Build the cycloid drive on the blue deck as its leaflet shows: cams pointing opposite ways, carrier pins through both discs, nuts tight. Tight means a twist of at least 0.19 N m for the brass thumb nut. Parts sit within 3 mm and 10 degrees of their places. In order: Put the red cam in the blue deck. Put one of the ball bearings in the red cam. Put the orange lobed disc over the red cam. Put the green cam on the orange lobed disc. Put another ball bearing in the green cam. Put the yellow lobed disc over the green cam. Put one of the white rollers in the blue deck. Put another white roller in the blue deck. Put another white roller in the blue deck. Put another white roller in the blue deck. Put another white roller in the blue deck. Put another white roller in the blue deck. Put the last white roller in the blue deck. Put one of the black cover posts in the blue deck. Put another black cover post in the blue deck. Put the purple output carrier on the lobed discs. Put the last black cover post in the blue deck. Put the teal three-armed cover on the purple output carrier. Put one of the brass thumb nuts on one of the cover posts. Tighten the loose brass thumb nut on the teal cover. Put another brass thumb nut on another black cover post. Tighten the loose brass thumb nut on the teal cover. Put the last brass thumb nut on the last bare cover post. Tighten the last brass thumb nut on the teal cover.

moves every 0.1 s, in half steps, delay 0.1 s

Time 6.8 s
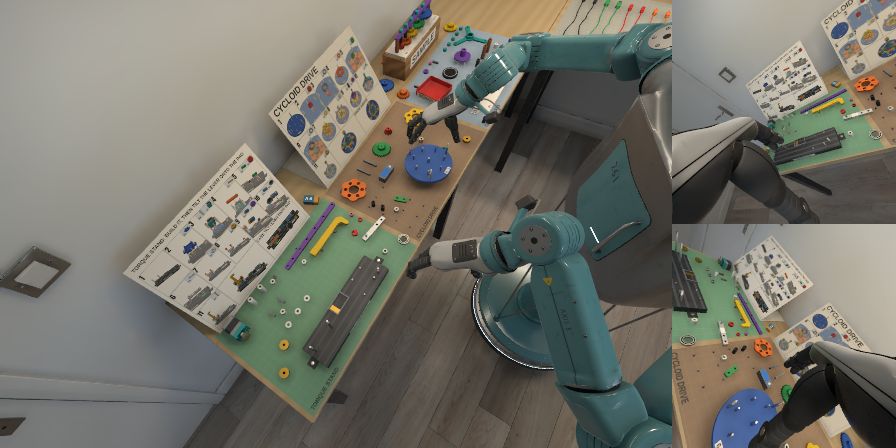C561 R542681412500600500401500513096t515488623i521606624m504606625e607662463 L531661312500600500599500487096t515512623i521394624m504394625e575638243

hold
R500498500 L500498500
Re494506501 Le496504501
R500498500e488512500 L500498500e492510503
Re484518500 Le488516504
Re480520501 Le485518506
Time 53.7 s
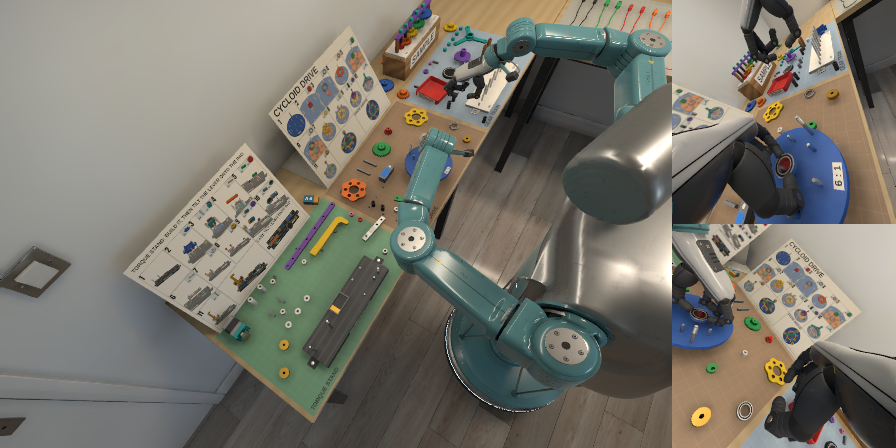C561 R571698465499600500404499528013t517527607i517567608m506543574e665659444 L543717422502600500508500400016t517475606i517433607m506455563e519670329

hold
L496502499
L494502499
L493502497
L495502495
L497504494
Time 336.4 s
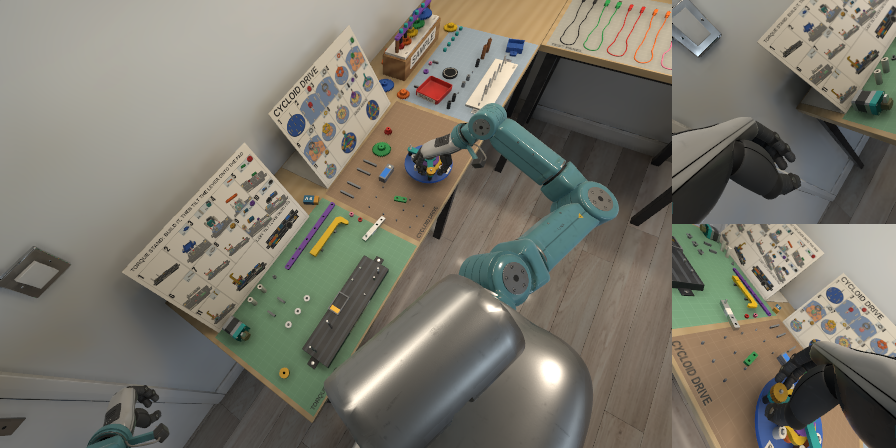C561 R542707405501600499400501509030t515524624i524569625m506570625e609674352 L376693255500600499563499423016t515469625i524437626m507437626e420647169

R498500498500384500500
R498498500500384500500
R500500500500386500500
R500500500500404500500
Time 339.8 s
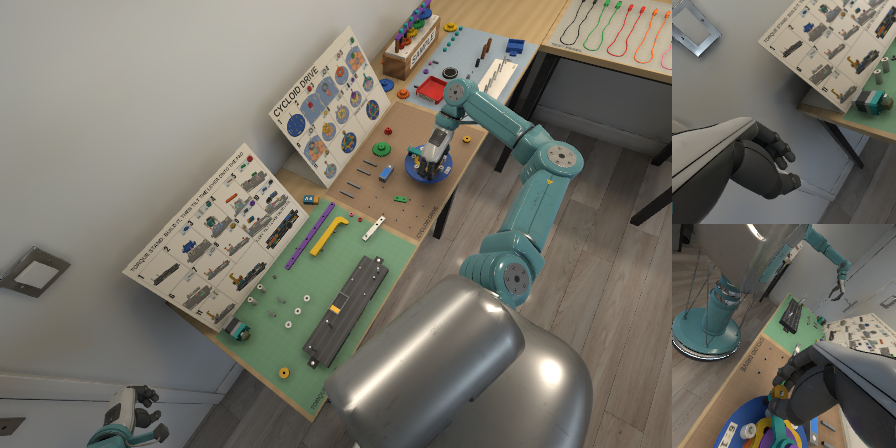C561 R542707405501600500427500432015t514532624i524560625m506564625e597664366 L376693255500600500563499423016t515469625i524437626m507437626e420647169

R500498502500540500500
R498500502500538500500e521522479
R498500502500538500500
R498500502500538500500
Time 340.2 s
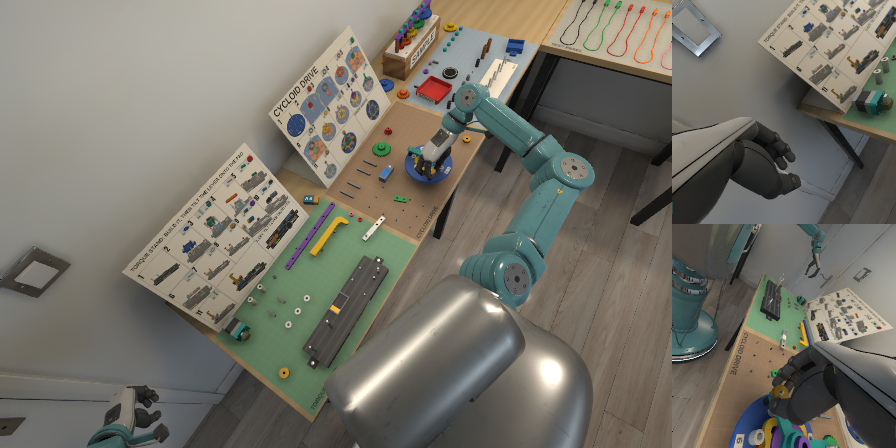C561 R542707405500600500411500455014t514532624i524560625m505563625e602669361 L376693254500600500563499423016t515469625i524437626m507437626e420647169

R498500502502540500500
R500500502502540500500
R500500502500538500500e519520475
R499500504500536500500
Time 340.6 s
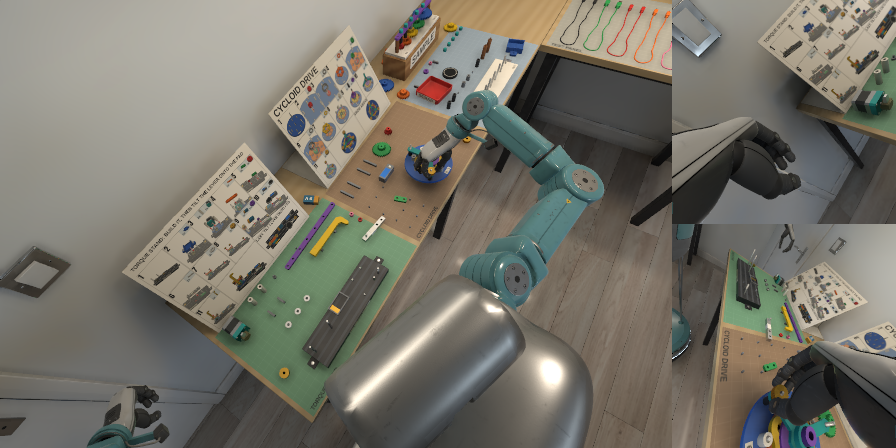C561 R542707405500600500402500482014t513532624i525560625m505563625e606672356 L376693254500600500563499423016t515469625i524437626m507437626e420647169

R499500504500530500500
R501500504500520500500t508529487
R501500504502514500500
R500500500500500500500
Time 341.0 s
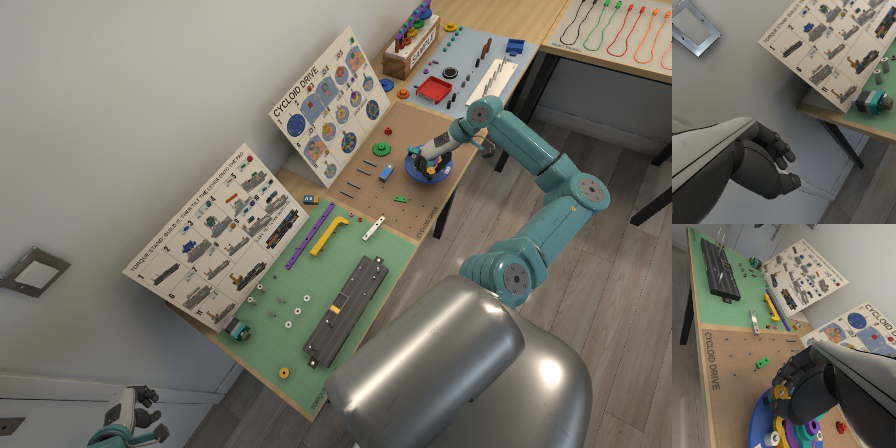C561 R542707405500600499400500500014t512532624i525560625m505563625e608674353 L376693254500600500563499423016t515469625i524437626m507437626e420647169

hold
Rt510529488i496485494m501484492
hold
hold
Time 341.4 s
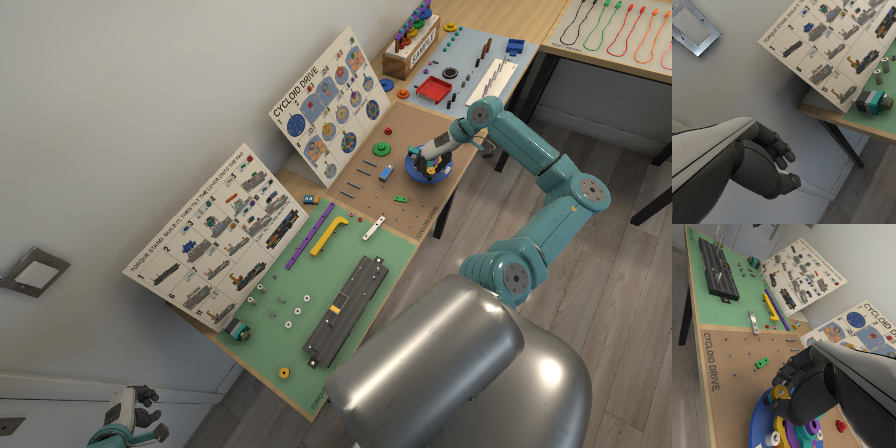C561 R542707405500600499400500499015t512532624i524560625m506563625e608673354 L376693255500600499563499423016t515469625i524437626m507437626e420647169

R500500500500512500500
R500500500500522500500
R500500500500518500500
hold
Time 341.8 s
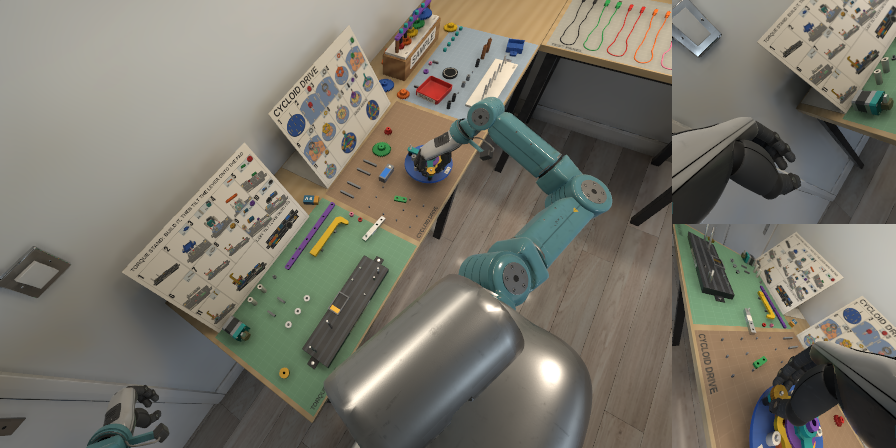C561 R542707405500600499400500506015t512531624i524560625m507563625e609674353 L376693255500600499563499423016t515469625i524437626m507437626e420647169

hold
R502500500500514500500t511530487
R502500500500524500500
R500500500500518500500
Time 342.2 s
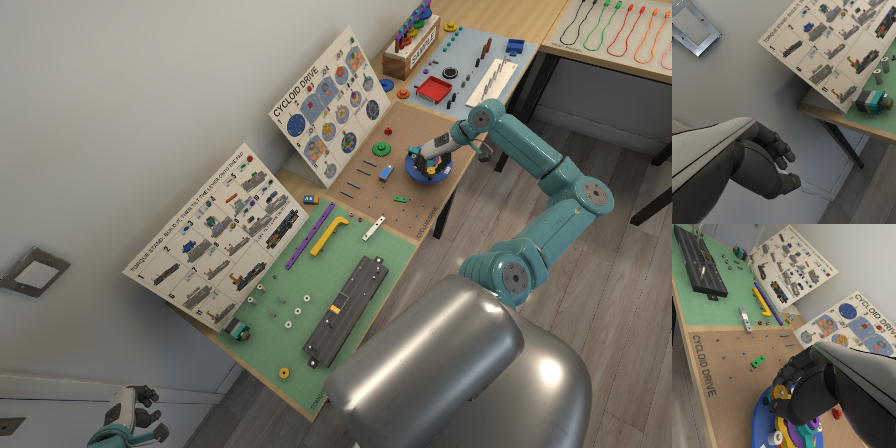C561 R542707405500600499401500515015t512532624i524560625m507563625e610674351 L376693255500600499563499423016t515469625i524437626m507437626e420647169

hold
hold
R500500500500514498500e505508491
R500500500500524498500t512530487
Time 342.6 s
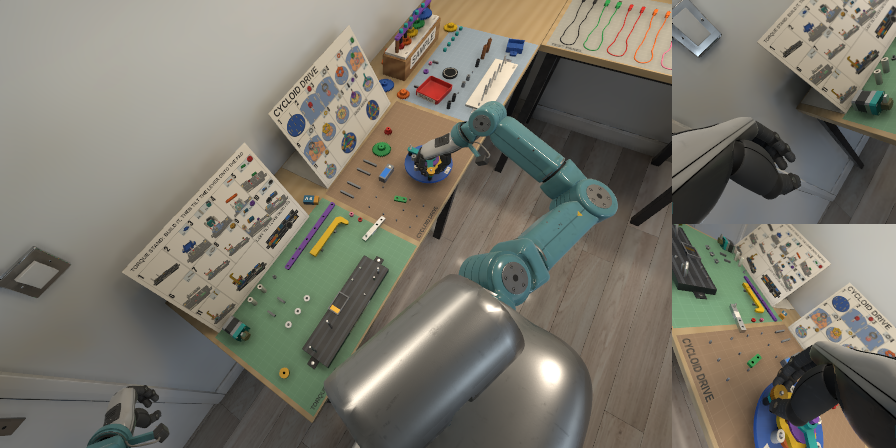C561 R542707405500600499402500521015t512532624i524560625m507563625e611675350 L376693255500600499563499423016t515469625i524437626m507437626e420647169

R502500500500520500500
hold
hold
R500500502500512500500t513530487m498483492
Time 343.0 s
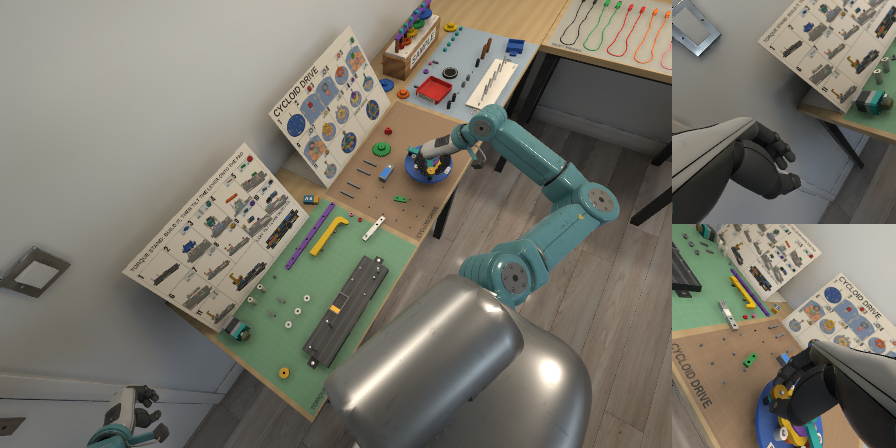C561 R542707405500600499405500531015t512532624i524560625m508564625e611675349 L376693255500600499563499423016t515469625i524437626m507437626e420647169

R500500502500522500500
R502500500500520500500
hold
hold
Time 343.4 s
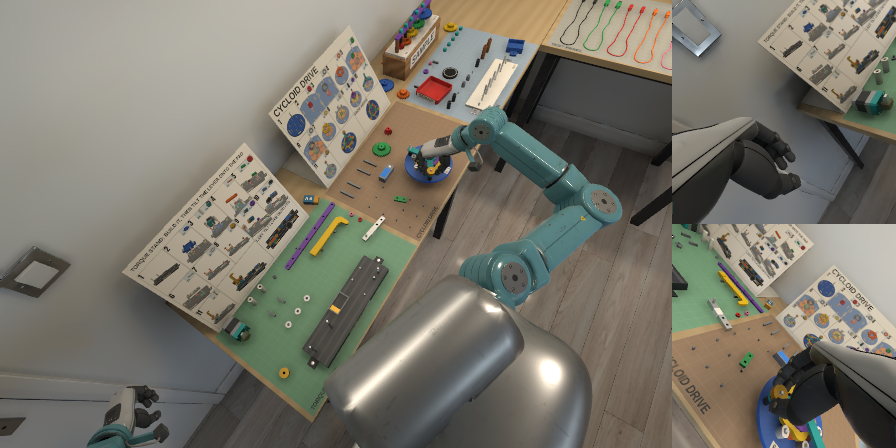C561 R542707405500600499409500541015t513532624i524561625m507563625e612675347 L376693255500600499563499423016t515469625i524437626m507437626e420647169

hold
R500500502500514500500t513531487
R500500502500524498500
R502500500500518500500
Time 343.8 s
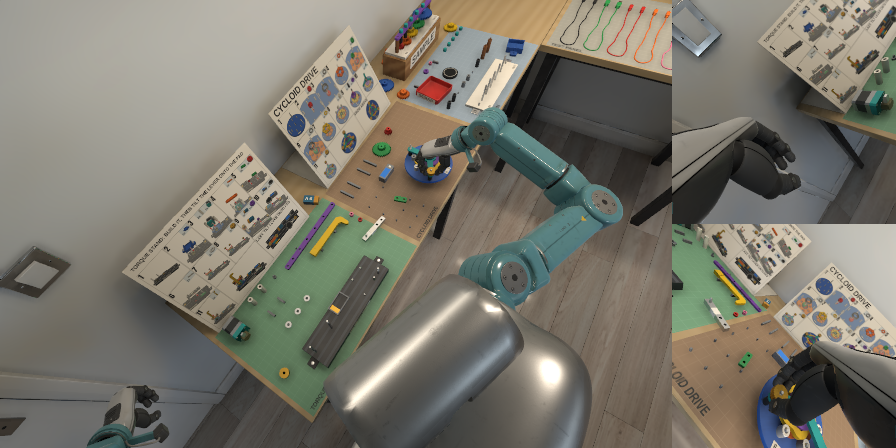C561 R542707405500600499411500546015t513531624i524561625m507563625e613675347 L376693255500600499563499423016t515469625i524437626m507437626e420647169

R502500500500508500500
hold
Rt501525489
Rt491508495i499490495m499487494
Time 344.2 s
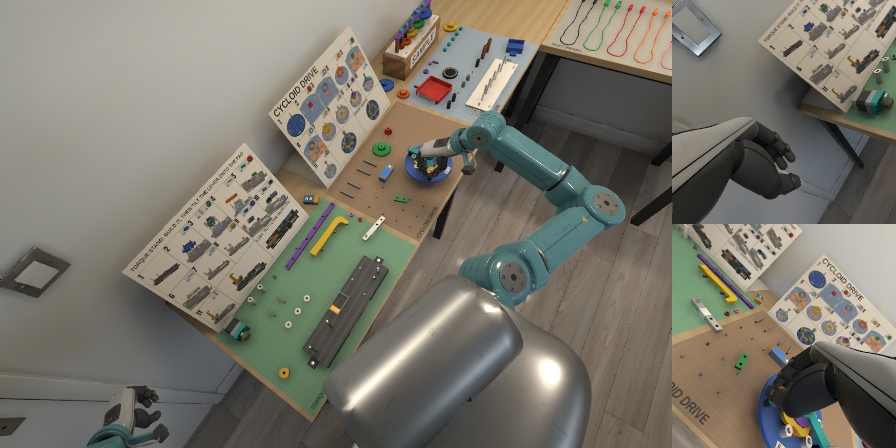C561 R541707405500600499414500551000t528552617i522557624m506560624e613675347 L375694255501600499563499423016t515469625i524437626m507437626e420647169

R504500497500500500500t491509496i499487495m499486494
hold
Rt492510495
Rt492512494i498487495m499485493
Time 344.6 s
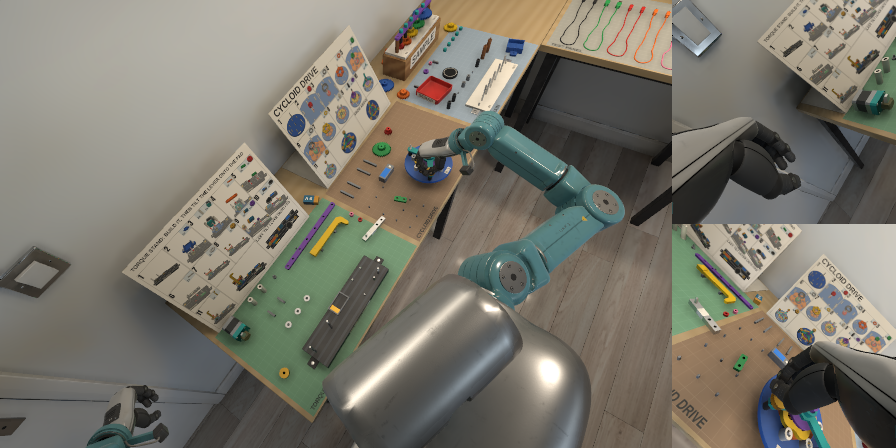C561 R540707405499600499414500551000t527551618i523556624m506559624e613675347 L375693255500600499563499423016t515469625i524437626m507437626e420647169

Rt493509496i498488496m499487494
Rt491496502i499497499m500496498
Rt491477506i501510501m501509500
Rt490470506i501517501m501513501
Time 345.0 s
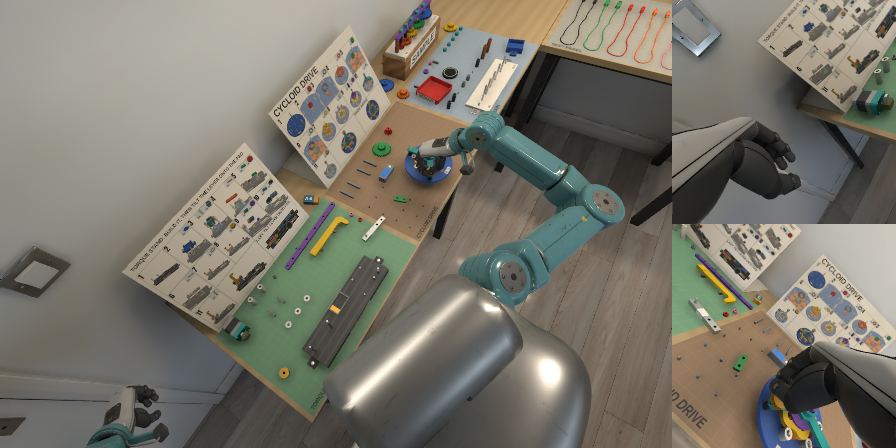C561 R540707405499600499414500551000t527550618i524559625m505560624e613675347 L375693255500600499563499423016t515469625i524437626m507437626e420647169

Rt488465506m501515501
Rt487464505i499509500m501509501
Rt489480501m500503500
Rt497498500
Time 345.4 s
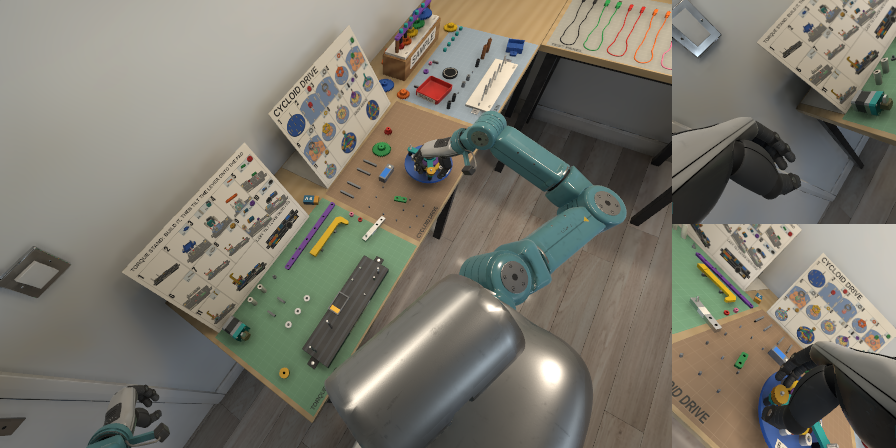C561 R542707405500600499414500551046t514513624i524574626m506574626e613675346 L376693255500600499563499422016t515469625i524437626m507437626e420647169

Rt501506501m500499500
Rt502508501i500499500
hold
hold
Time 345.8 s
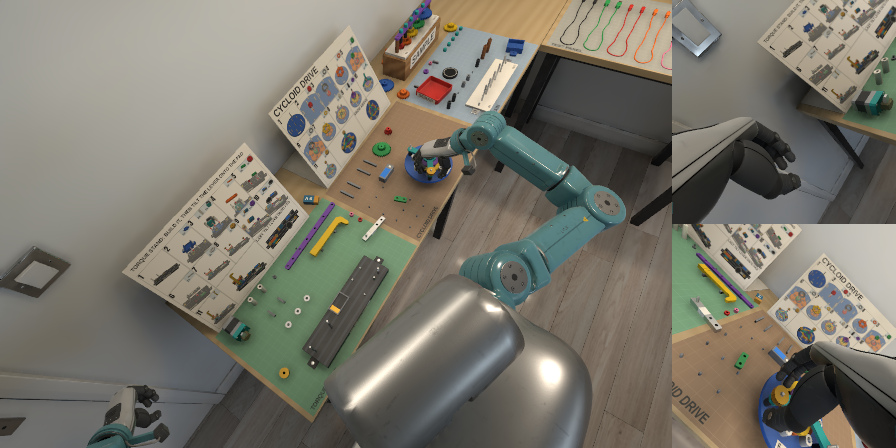C561 R541707405500600499414500551039t515519625i524573626m506573625e613675346 L376693255500600499563499423016t515469625i524437626m507437626e420647169

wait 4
R498500500
hold
hold
hold
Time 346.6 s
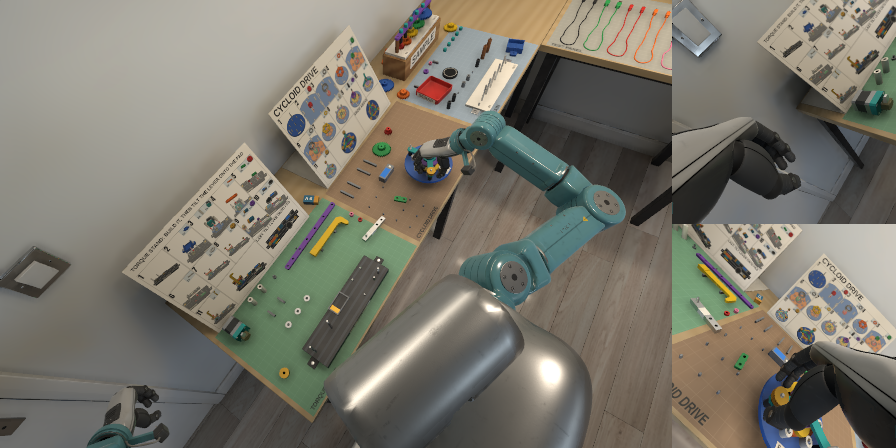C561 R541707405500600499414500551038t515520625i524573626m506573625e613675347 L376693255500600499563499423016t515469625i524437626m507437626e420647169

R504494501
R506490501
R506488501
R502488500
R500488500
